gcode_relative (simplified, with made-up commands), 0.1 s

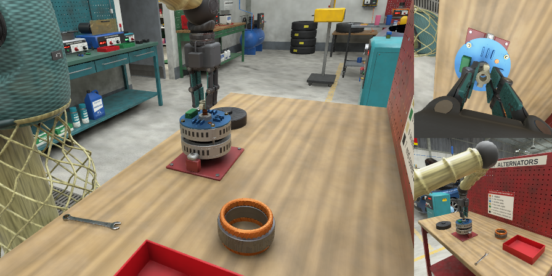R 719 -205 187, 0 -1 -100, 93 -36 0, 26. Camera 802 -954 424, -10 90 -42, 100 9 -4

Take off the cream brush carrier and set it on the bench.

G91 G1 X9.0 Y-8.8 Z3.9 A0.0 B0.0 C0.0 S14.0
